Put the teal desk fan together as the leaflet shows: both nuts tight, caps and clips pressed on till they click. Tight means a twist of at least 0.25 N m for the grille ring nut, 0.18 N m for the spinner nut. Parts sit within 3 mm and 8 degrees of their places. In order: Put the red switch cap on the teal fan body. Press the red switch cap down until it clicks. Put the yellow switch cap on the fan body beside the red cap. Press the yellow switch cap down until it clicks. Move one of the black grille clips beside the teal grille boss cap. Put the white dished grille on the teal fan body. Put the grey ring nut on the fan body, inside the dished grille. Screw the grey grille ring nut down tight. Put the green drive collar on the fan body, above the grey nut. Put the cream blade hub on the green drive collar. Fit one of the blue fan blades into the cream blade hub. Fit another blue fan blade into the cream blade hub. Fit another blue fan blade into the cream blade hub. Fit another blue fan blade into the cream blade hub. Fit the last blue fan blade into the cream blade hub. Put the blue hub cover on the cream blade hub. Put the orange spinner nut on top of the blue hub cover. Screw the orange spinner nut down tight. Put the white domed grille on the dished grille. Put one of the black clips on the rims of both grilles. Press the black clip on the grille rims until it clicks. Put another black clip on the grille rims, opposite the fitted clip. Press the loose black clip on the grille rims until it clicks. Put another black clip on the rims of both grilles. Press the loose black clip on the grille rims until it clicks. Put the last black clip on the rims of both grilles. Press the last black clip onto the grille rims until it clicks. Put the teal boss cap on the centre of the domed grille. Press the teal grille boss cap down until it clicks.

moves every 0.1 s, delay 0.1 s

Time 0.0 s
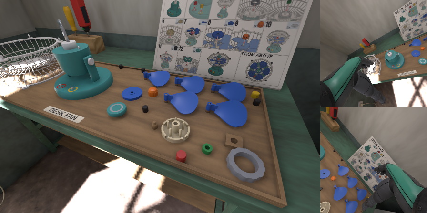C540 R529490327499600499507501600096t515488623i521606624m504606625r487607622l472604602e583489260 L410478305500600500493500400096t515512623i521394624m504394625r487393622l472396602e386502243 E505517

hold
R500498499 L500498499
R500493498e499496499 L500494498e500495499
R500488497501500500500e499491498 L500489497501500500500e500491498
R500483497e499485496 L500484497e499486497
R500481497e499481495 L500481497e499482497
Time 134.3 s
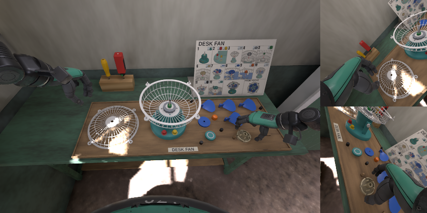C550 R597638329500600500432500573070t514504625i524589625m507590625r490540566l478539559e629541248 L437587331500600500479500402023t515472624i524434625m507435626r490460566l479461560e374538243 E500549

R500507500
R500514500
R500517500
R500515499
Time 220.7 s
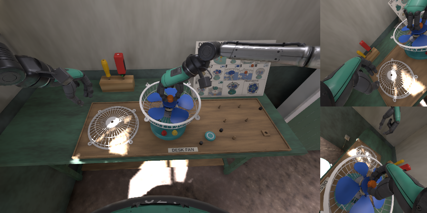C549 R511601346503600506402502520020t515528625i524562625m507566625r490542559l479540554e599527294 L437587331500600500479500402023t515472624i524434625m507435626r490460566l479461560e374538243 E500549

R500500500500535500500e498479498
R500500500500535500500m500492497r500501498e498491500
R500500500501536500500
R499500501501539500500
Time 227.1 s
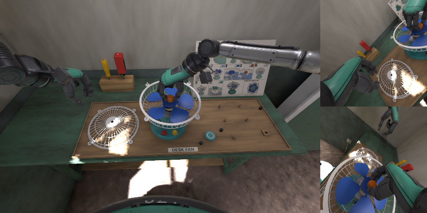C549 R511601346500600500400500508021t516528624i524563625m506564626r490540563l479539557e598538295 L437587331500600500479500402023t515472624i524434625m507435626r490460566l479461560e374538243 E500549

Ri499496499r500500497
Rr500500497l500500498
Rr500500497l500500498
hold
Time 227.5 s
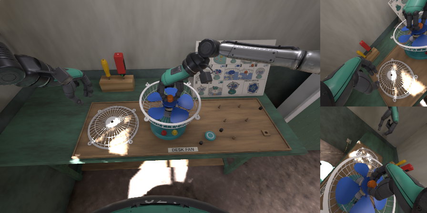C549 R511601346500600500400500508021t516528624i524563625m506564625r491540559l479539554e598538295 L437587331500600500479500402023t515472624i524434625m507435626r490460566l479461560e374538243 E500549

hold
R500499501500515500500r499501498l500501499
R500500501500531499500e510481493
R501499500501539500500
R501499500501538500500t499511498r500501499l500501499e502470497
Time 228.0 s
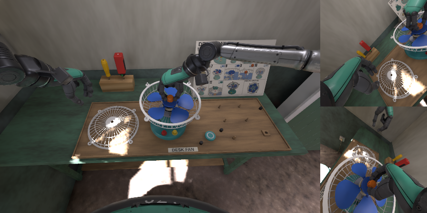C549 R511601346501600500406501534021t516528624i524563625m506564626r490540558l479540553e600532293 L437587331500600500479500402023t515472624i524434625m507435626r490460566l479461560e374538243 E500549

R501500500500537500500t499512497i499495498m500493498
R500500500500536500500t500512497r500501499l500501499
R501500500500540500500i499494498m500492497r500501499l500501499
R501499501501546500500e486500510
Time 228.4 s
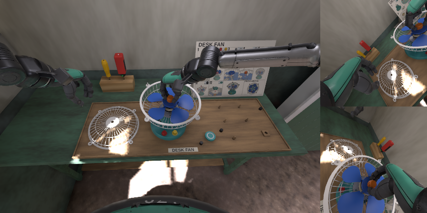C549 R511602346500600500435500576020t515529625i524563625m507565626r490541557l478541552e599527294 L437588331500600500479500402023t515472624i524434625m507435626r490460566l479461560e375538243 E500549

R501499501501551500500r500502499
R500499501501555500500e466503520
R500499501501558500500
R501498500501559500500e453506521
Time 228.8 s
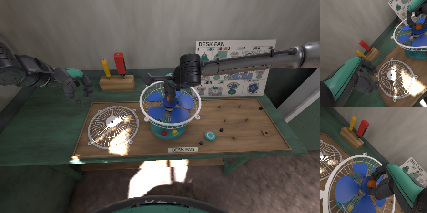C549 R511601346500600500502500600020t516529625i524563625m507565626r490543556l478542551e587528300 L437587331500600500479500402023t515472624i524434625m507435626r490460566l479461560e375538243 E500549

R501498500500559500500
R501498500500559500500e453510514
R501498499500542499500t500508498i500497499m499495499
R500498499500500499500t500501500i500499500m500499500
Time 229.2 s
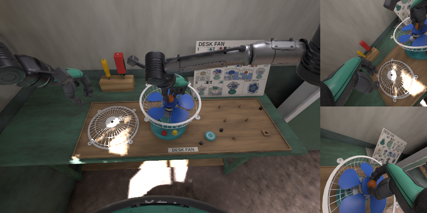C550 R511602346499600500574500567021t516528625i524563625m507565626r490543556l478542551e570532306 L437588331500600500479500402023t515472624i524434625m507435626r490460566l479461560e375538243 E500549

R501499499500461499500t500499500i500501500m500501500
R502499498500443500500t500498500i500502500m501501499e546485486
R502500498499440500500t500498500i500503500m500502500
R500499499499440500500t500498500i500503500m500503500
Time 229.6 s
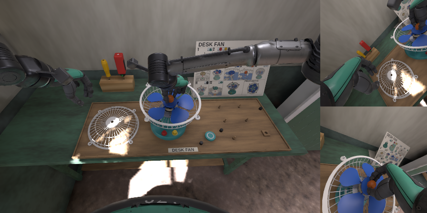C549 R511602347500600500533500594024t516526625i524565625m507566626r490543556l478542551e584528302 L437588331500600500479500402023t515472624i524434625m507435626r490460566l479461560e374538243 E500549

R499500499500441500500t500497500i500504500m500504500e543496478
R500501499500444500500m500504500r500499501l500499501
R501501499499447501500t499499500m500502500r500499502l500500503e521487484
R501500499499454501500r500498506l500499503
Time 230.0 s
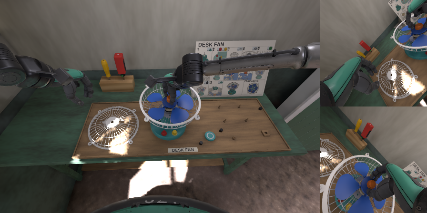C549 R511602346502600500455501589031t516523625i524569625m507570626r490543556l478541551e597526294 L437588331500600500479500402023t515472624i524434625m507435626r490460566l479461560e374538243 E500549

R501498500500461501500m500499499r500499504l501498506
R500499500500464501500t499503499m500498499r500499507
R499499501500464501500t500507499i500495500m500494499r500499506l501499505e504521500
R499500501499463501500t500506500e501535503
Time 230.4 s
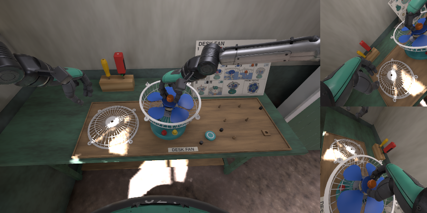C549 R511601346501600500415501552029t515525624i524569625m507569625r490541563l479539558e599526293 L437587331500600500479500402023t515472624i524434625m507435626r490460566l479461560e374538243 E500549

R501500500499462501500t500504500i500495500m500495500
R500500500t499498500i500495500m500501500
R500500500500506501500t499501500i499499500m499500500e500493500
R500500500500529500500t499507498i499498499m499498499r500500499l500500499
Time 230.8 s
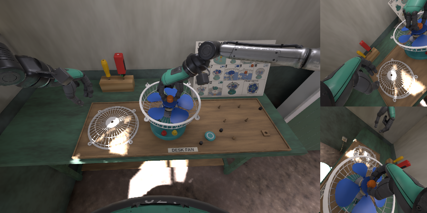C549 R511601346500600500401500516024t516526625i524564626m507566625r490540566l479539560e599534294 L437588331500600500479500402023t515472624i524434625m507435626r490460566l479461560e374538243 E500549

R501500500501537500500t501513497i499498499m500495499r500500497l500500497
R500500499501536500500t502513496i499495498m500494498l501500497e497469498
R500499500501535500500t503511497r500500497
R499499500500536500500i499494498r500500497l501501498
